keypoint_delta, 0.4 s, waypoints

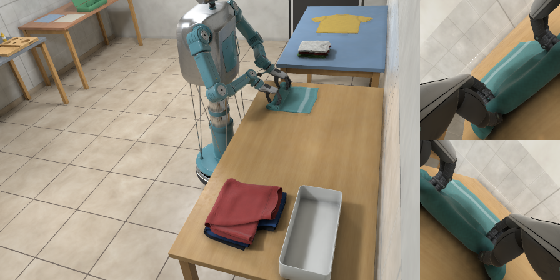R 240 1148 1901, 19 98 -8, 90 -20 -38, 22, tips 16 26 125, 21 64 125, 4 64 125. L 319 1148 2067, 19 98 -8, -90 21 38, 27, tips 16 -24 125, 21 -67 126, 4 -65 125. Base. Camera 1971, -8 58 81, 99 13 0

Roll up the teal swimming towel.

R493509503538493484508494496t499501499i500492500m500494501 L494510503539493484507494498t499498499i500508500m500506501 B500500500
